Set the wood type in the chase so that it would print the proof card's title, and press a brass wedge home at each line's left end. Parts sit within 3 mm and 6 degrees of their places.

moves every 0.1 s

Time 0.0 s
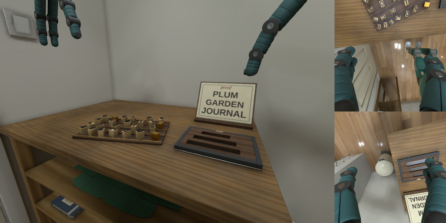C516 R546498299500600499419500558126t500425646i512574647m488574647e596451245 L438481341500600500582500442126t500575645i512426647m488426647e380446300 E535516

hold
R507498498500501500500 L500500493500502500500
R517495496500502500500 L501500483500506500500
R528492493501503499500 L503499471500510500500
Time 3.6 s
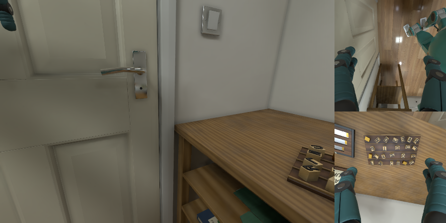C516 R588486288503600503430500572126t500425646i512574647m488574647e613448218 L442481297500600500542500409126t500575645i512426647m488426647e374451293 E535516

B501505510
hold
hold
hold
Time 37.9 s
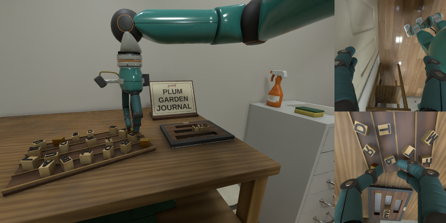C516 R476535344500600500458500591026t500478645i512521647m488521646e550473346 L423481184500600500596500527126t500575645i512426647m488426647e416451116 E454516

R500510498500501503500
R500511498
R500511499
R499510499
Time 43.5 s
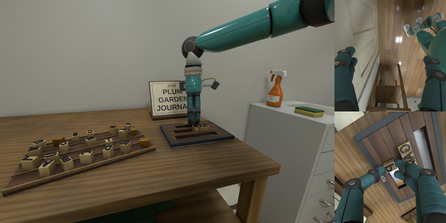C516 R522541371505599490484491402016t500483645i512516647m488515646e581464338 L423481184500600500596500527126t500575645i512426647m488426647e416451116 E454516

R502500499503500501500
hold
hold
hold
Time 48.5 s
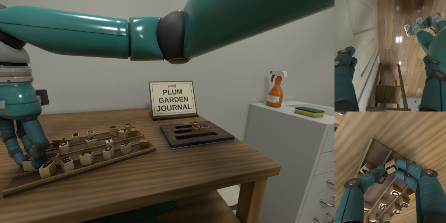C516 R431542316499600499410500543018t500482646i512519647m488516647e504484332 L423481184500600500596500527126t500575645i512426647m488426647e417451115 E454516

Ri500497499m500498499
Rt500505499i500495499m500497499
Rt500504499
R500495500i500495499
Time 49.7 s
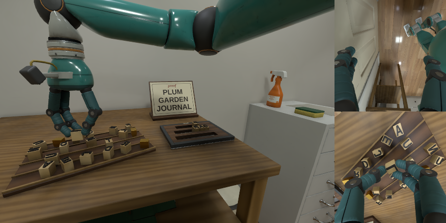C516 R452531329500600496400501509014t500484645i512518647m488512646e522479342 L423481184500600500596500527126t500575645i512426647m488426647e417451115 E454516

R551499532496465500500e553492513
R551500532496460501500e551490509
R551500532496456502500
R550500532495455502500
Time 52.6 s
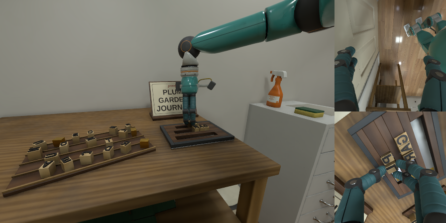C516 R519541371504600492480493402014t500484645i512518647m488512646e580467339 L423481184500600500596500527126t500575645i512426647m488426647e417451115 E454516

R503500498506500502500
R502500499503500501500
hold
hold
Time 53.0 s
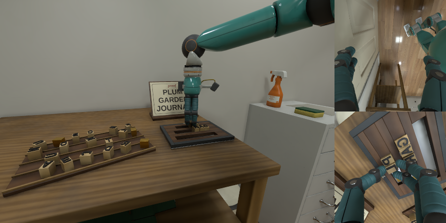C516 R520541370502600497480498402014t500484645i512518647m488512646e582464338 L423481184500600500596500527126t500575645i512426647m488426647e417451115 E454516

hold
Rt500502500i500497499
R500500501t500499500i500499500
Rt500499500i500502500m500502500
R500498500t500497500i500503500m500503500
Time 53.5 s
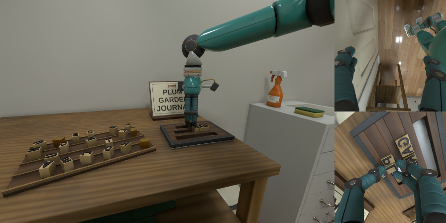C516 R520541370502600497480498402015t500483646i512519647m488512646e582465338 L423481184500600500596500527126t500575645i512426647m488426647e417451115 E454516

R499490499500501500500t500496500i500504500m500505500
R497482498500502500500t500496500m500505500
R490481493500505500500i500501500m500506501
R481483486500509500500i500499500
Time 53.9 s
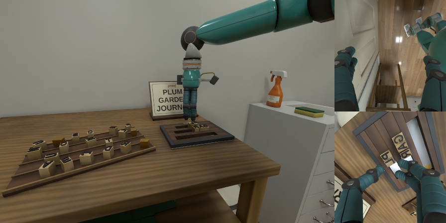C516 R518535369501600497477498403024t500479646i512522647m488517646e582463338 L423481184500600500596500527126t500575645i512426647m488426647e417451115 E454516

R469489477501515500500
R459493469501522500500m500502500
R454495464500530500500e471514512
R452496464500537500500e463514513
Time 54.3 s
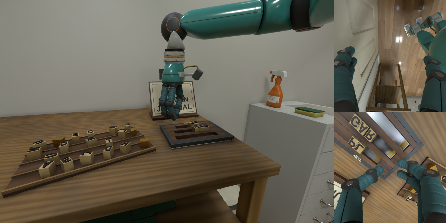C516 R501531357501600498447499415025t500478646i512521647m488521646e573467342 L423481184500600500596500527126t500575645i512426647m488426647e417451115 E454516

R452497464501543500500
R454499464500546500500
R454497465500545500500
R453499463500543500500
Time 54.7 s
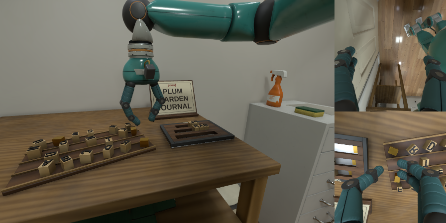C516 R481529341501600499406501465025t500478646i512521647m488521646e554474346 L423481184499600500596501527126t500575645i512426647m488426647e416451116 E454516

R452500463501537501500
R453501464500531501500
R460503470500523500500
R470506477500515500500e466505493
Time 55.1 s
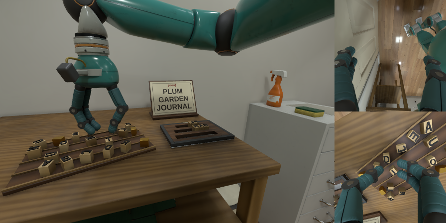C516 R461530326501600500401501510025t500478646i512521647m488521646e532479345 L423481184500600500596501527126t500575645i512426647m488426647e416451116 E454516

R482511486500508501500
R491514493500504501500
R497511497
R499504500
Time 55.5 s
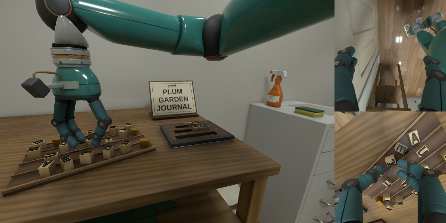C516 R456535322501600500402501519025t500478646i512521647m488521646e526482343 L423481184500600500596500527126t500575645i512426647m488426647e416451115 E454516

hold
hold
R500504500
R500509500
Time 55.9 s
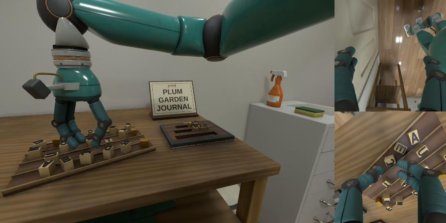C516 R456536322500600500402500519025t500478646i512521647m488521646e527482343 L423481184500600500596500527126t500575645i512426647m488426647e416451115 E454516

R501512500500501500500
R501511500
R500509500
R499507500
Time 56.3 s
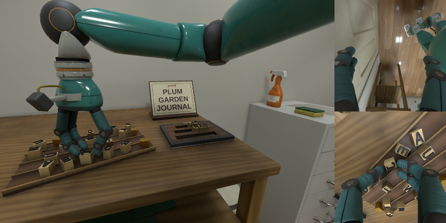C516 R456541322500600500402500520025t500478646i512521647m488521646e527485342 L423481184500600500596500527126t500575645i512426647m488426647e416451115 E454516

R500504500
hold
hold
hold
Rt500506500i500494500m500495500
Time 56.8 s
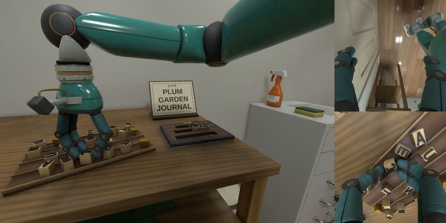C516 R456542322500600500402500519025t500478646i512521647m488521646e527485342 L423481184500600500596500527126t500575645i512426647m488426647e416451115 E454516

hold
hold
Rt500502499i500498499m500500499
Rt500504498i500496498m500499499
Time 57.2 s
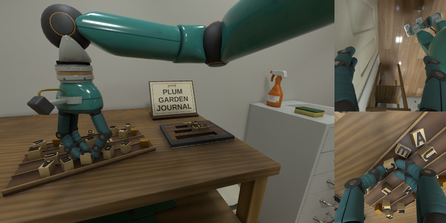C516 R456542322500600500402500519017t500483646i512517647m488517646e527485342 L423481184500600500596500527126t500575645i512426647m488426647e416451115 E454516

hold
Rt500505499i500495499m500498500
Rt500504499m500498500
R500495500i500494498
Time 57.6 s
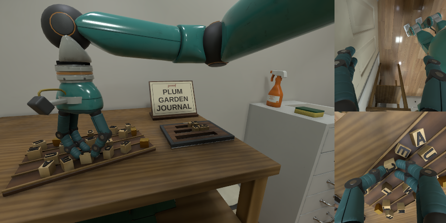C516 R456542322500600500402500519015t500484645i512518647m488515646e527485342 L423481184500600500596500527126t500575645i512426647m488426647e416451115 E454516

R501486500500499500500
R505479502501497501500
R512477505501494501500
R525481510501488500500
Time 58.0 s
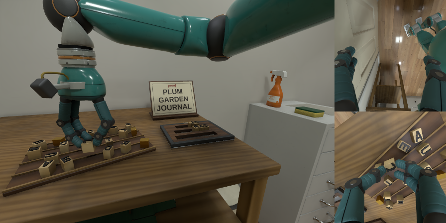C516 R458534323499600501401499515015t500484645i512517647m488515646e530481344 L423481184500600500596500527126t500575645i512426647m488426647e417451115 E454516

R540489516502482499500
R550495520503474499500
R555498523504465499500
R557499523505458499500
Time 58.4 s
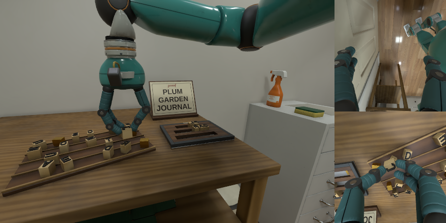C516 R479530331499600505403500476015t500484645i512517647m488515646e552475346 L423481184500600500596500527126t500575645i512426647m488426647e417451115 E454516

R558500523506452497500
R558500523507450496500
R558500523507450495500
R559500523506455494500
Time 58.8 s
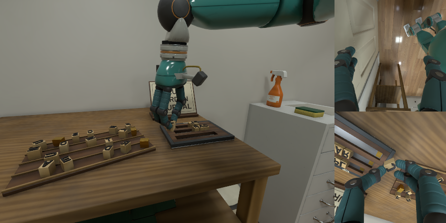C516 R504530341497599513443509418015t500484645i512517647m488515646e580462339 L423481184500600500596500527126t500575645i512426647m488426647e417451115 E454516

R559501524505463495500
R553503522504471496500
R544505518503479497500
R531509513502487498500
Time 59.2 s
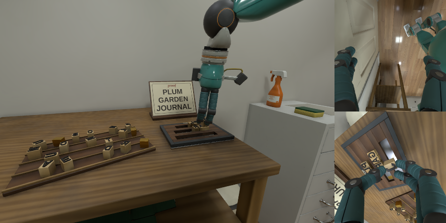C516 R527532351495598517485516402015t500484645i512517647m488515646e595443324 L423481184500600500596500527126t500575645i512426647m488426647e416451115 E454516

R517514508502493498500
R507514503501497499500
R502507501
hold
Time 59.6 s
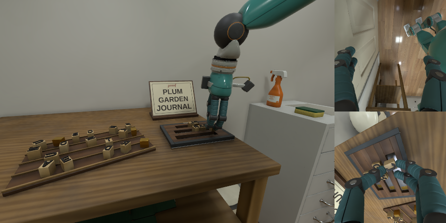C516 R532536353496598518492517402015t500484645i512517647m488515646e596441323 L423481184500600500596500527126t500575645i512426647m488426647e416451115 E454516

hold
R499504500499502499500
R499508501498504498500
R500508501498504499500
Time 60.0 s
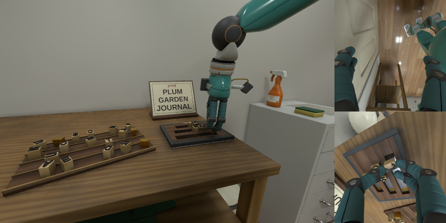C516 R531538353498599516490516402015t500484645i512517647m488515646e595443324 L423481184500600500596500527126t500575645i512426647m488426647e416451115 E454516

R501506501
R501503498
R501501497
R501500500496500499500
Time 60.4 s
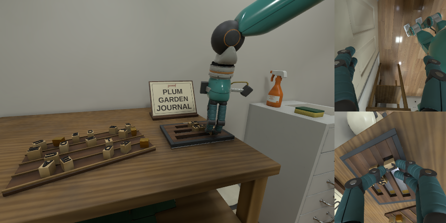C516 R532540352498599516488516402015t500484645i512517647m488515646e595444325 L423481184500600500596500527126t500575645i512426647m488426647e416451115 E454516

R501501502492500498500
R501501503491500497500
R501501503491500497500
R502501503492500498500
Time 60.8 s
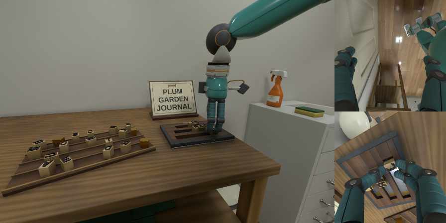C516 R532540353501600503488503401015t500484645i512517647m488515646e593447327 L423481184500600500596500527126t500575645i512426647m488426647e416451115 E454516

R503501503494500499500
R502500502497500499500
hold
hold
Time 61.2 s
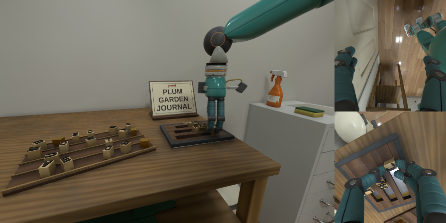C516 R533540354503600498488498401015t500484645i512517647m488515646e593449328 L423481184500600500596500527126t500575645i512426647m488426647e416451115 E454516

hold
Rt500502499i500497499
R500500499t500499500i500499500
Rt500498500i500502500m500502500
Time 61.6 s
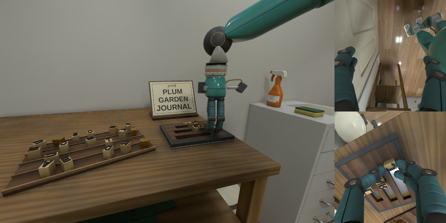C516 R533540354503600498488498401016t500483645i512518647m488515646e593449328 L423481184500600500596500527126t500575645i512426647m488426647e417451115 E454516

R500499500t500497500i500503500m500503500
R500492500t500497500i500504500m500505500
R497484499500501500500m500503500
R489481497500505500500t500497500i500501500m500503501
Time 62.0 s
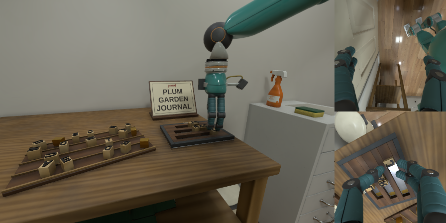C516 R533537353503600498487498401023t500480646i512521647m488518646e593447327 L423481184500600500596500527126t500575645i512426647m488426647e416451115 E454516

R480483495500509500500t500498500
R466489492500514500500m500502501
R454494489500519500500e476526523
R447496488501526500500
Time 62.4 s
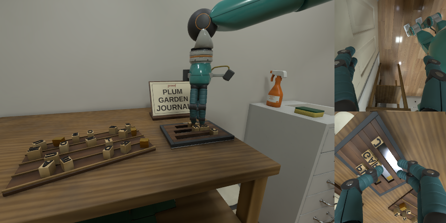C516 R519532350502600497468498405026t500478646i512521647m488520647e587454334 L423481184500600500596500527126t500575645i512426647m488426647e416451115 E454516

R443496487501533500500
R443498486501540500500
R444498486501545500500
R445498486501549500500
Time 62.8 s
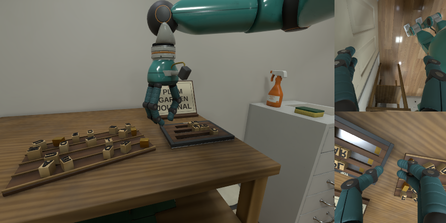C516 R494530344502600498422500438026t500478646i512521647m488520647e567468343 L423481184499600500596501527126t500575645i512426647m488426647e416451115 E454516

R445499486501551500500
R444499487501550501500e445513505
R444499487501549501500
R444499486501545501500
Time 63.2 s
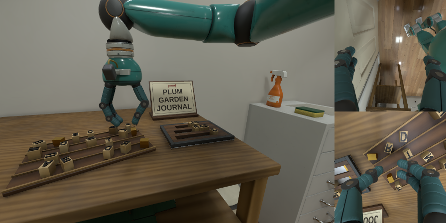C516 R470530339501600499400501508026t500478646i512521647m488520647e543474346 L423481184499600500596501527126t500575645i512426647m488426647e417451115 E454516

R444500485501540501500
R444500486501533501500
R446501487500527501500
R455504489500520501500
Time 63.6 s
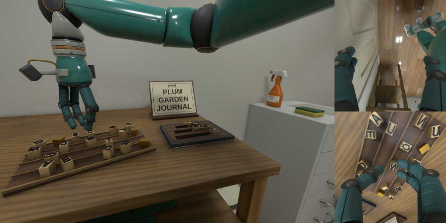C516 R445530332501600499417501556026t500478646i512521647m488520647e518478341 L423481184499600500596501527126t500575645i512426647m488426647e417451115 E454516

R466508492501513500500
R480511495501508501500
R491513498500504501500
R498509500
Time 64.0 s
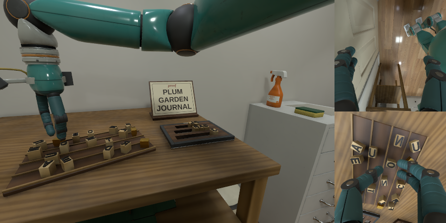C516 R435534330501600500426501567026t500478646i512521647m488520647e509480336 L423481184500600500596500527126t500575645i512426647m488426647e417451115 E454516

hold
hold
R500505500500503500500
R499510500500505501500
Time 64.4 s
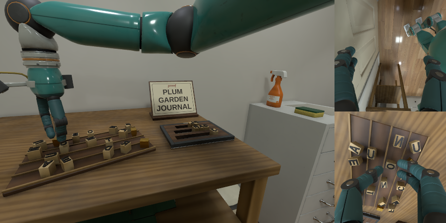C516 R435536330500600500427500568026t500478646i512521647m488520647e509481336 L423481184500600500596500527126t500575645i512426647m488426647e417451115 E454516

R499512500e500503500
R499510499500501500500
R499508500
R500508500
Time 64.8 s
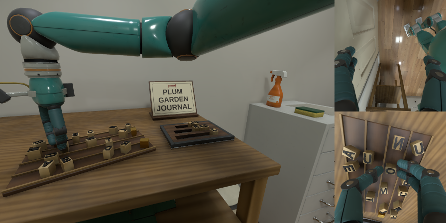C516 R434541330500600500429500571026t500478646i512521647m488520647e509483336 L423481184500600500596500527126t500575645i512426647m488426647e417451115 E454516

hold
hold
hold
Rt500505500i500494500m500495500
hold
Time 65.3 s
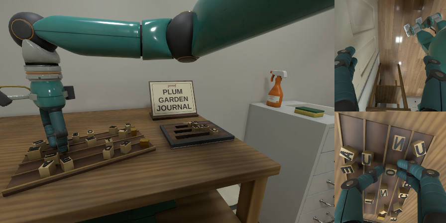C516 R435542330500600500429500571024t500479646i512520647m488520647e509483336 L423481184500600500596500527126t500575645i512426647m488426647e417451115 E454516

Rt500505500i500494500m500495500
Rt500503499i500497499m500497499
Rt500504498i500497498m500496498
hold
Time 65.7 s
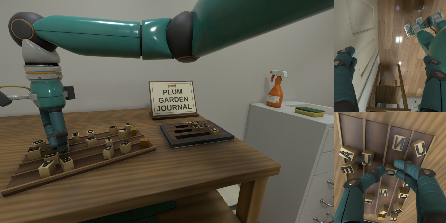C516 R435542330500600500429500571016t500483645i512514646m488517647e509483336 L423481184500600500596500527126t500575645i512426647m488426647e417451115 E454516

Rt500505499i500497500m500495499
Rt500504499i500498500
R500495500i500499500
R501486500m500494498
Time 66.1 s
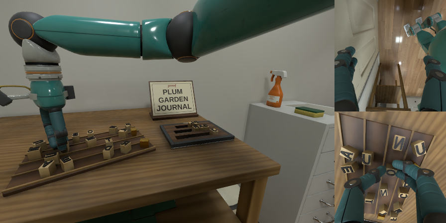C516 R435541330500600500429500571014t500484645i512512646m488517647e509483336 L423481184500600500596500527126t500575645i512426647m488426647e417451115 E454516

R505479501
R513477503500501500500
R527481506501502500500
R542490509502502501500
